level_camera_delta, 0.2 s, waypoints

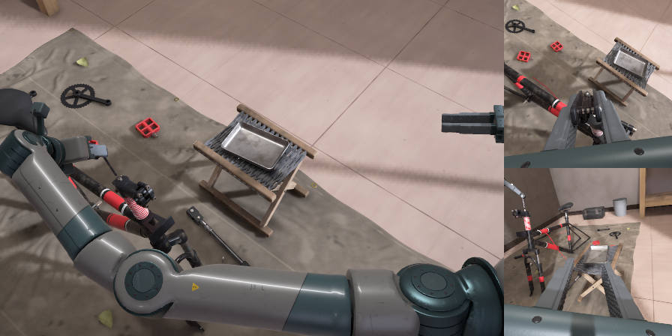R 533 1010 878, -94 26 23, 31 33 89, 45. L -354 897 686, 20 77 61, 96 -28 3, 28. Camera 1596, 1 81 58, 100 -1 0

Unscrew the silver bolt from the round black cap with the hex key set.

R500500500 L501502500503508499472
